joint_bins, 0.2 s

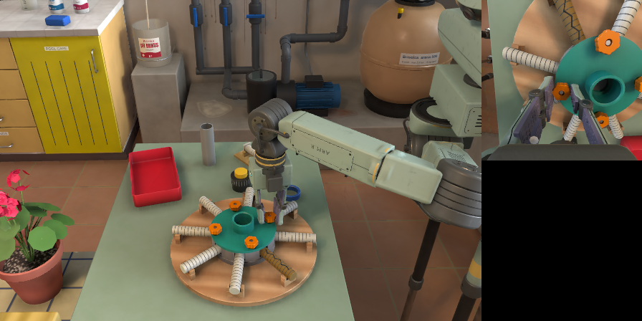R joints -82 110 77 117 66 92 40, 612 135 87, 0 0 -100, 97 23 0, 26. Torso joints 607. Base. Camera 626 929 775, 5 -83 -56, -100 -4 -2

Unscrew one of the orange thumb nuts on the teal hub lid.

128 127 128 128 129 128 37 43 128 128 128 128
